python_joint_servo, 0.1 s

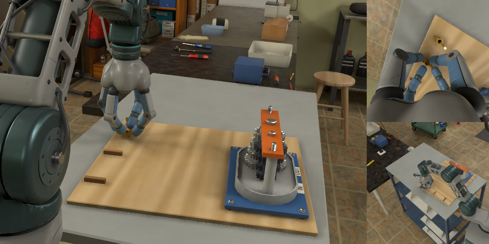R joints -12 17 33 83 0 64 107, 668 -1 35, 0 0 -100, -36 -93 0, 33, tips 0 -26 157, 18 0 153, 0 26 156, -17 0 153. Torso joints 580. Base. Camera -221 -210 436, 92 8 -39, 11 -99 5
arm.servo_j([-0.208, 0.289, 0.581, 1.448, -0.002, 1.114, 1.863])
arm.gripper.move(0.033)
arm.move_thumb(0.000, -0.026, 0.157)
arm.move_index(0.018, 0.000, 0.153)
arm.move_middle(0.000, 0.026, 0.156)
arm.move_ring(-0.017, 0.000, 0.153)
torso.move(0.580)
base.move(0.000, 0.000, 0.000)

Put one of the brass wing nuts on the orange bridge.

arm.servo_j([-0.187, 0.266, 0.538, 1.398, -0.003, 1.206, 1.777])
arm.gripper.move(0.019)
arm.move_thumb(0.000, -0.020, 0.154)
arm.move_middle(0.000, 0.016, 0.152)
base.move(0.000, 0.000, -0.001)
